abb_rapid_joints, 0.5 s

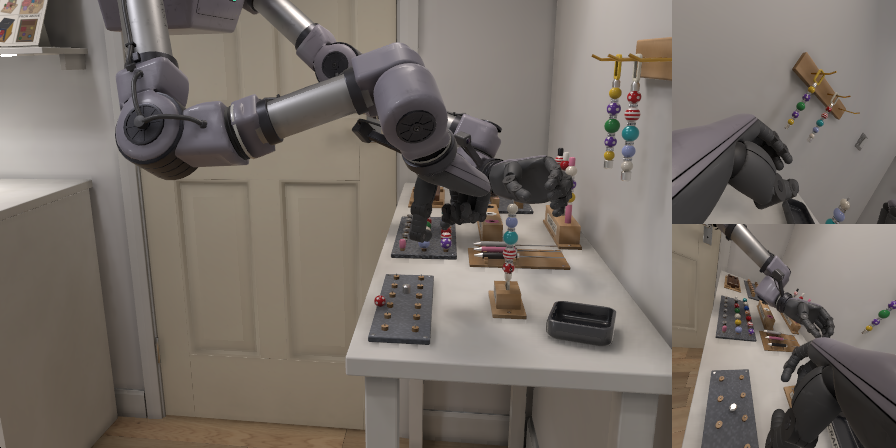R joints 11 28 99 64 -85 -41, 477 -302 103, -9 16 -98, 61 79 7, 23, tips 15 18 109, 23 67 109, 5 43 74, -11 40 66, -27 38 59. L joints 42 -17 27 100 -43 -51, 619 -186 142, 0 -98 -19, -95 6 -29, 21, tips 15 -29 125, 22 -65 126, 5 -65 125, -12 -65 122, -32 -65 109. Torso joints 620. Base. Camera 481 -1140 338, -17 95 -25, 99 17 -2
T_ROB_R: MoveAbsJ [10.5,27.5,98.6,64.0,-84.8,-40.9], vmax, fine, tool0;
T_ROB_R: g_MoveTo 22.8;
T_ROB_R: Set_thumb [15.2,17.6,108.9];
T_ROB_R: Set_index [22.7,67.3,109.5];
T_ROB_R: Set_middle [5.0,43.4,74.0];
T_ROB_R: Set_ring [-11.3,39.8,66.1];
T_ROB_R: Set_little [-27.0,37.6,59.3];
T_ROB_L: MoveAbsJ [41.9,-17.5,27.0,100.3,-43.1,-50.9], vmax, fine, tool0;
T_ROB_L: g_MoveTo 20.7;
T_ROB_L: Set_thumb [15.3,-29.0,124.7];
T_ROB_L: Set_index [22.0,-64.8,125.5];
T_ROB_L: Set_middle [5.0,-64.7,125.4];
T_ROB_L: Set_ring [-12.4,-65.1,121.8];
T_ROB_L: Set_little [-31.9,-65.2,109.3];
Set_torso [620.5];
Set_base [0.0,0.0,0.0];

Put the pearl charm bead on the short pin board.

T_ROB_R: MoveAbsJ [9.4,29.5,100.6,60.3,-76.8,-20.2], vmax, fine, tool0;
T_ROB_R: g_MoveTo 15.1;
T_ROB_R: Set_thumb [15.2,23.2,108.6];
T_ROB_R: Set_index [21.8,63.2,109.6];
T_ROB_R: Set_middle [5.0,43.4,72.9];
T_ROB_R: Set_ring [-11.3,40.3,65.1];
T_ROB_R: Set_little [-27.2,37.6,58.3];
T_ROB_L: MoveAbsJ [41.7,-17.5,27.4,100.0,-43.1,-50.6], vmax, fine, tool0;
T_ROB_L: g_MoveTo 20.4;
T_ROB_L: Set_thumb [15.3,-29.9,124.2];
T_ROB_L: Set_index [22.0,-64.7,125.1];
T_ROB_L: Set_middle [5.0,-64.8,125.4];
T_ROB_L: Set_ring [-12.6,-65.1,121.8];
T_ROB_L: Set_little [-31.8,-65.5,109.3];
Set_base [0.0,-0.1,0.0];
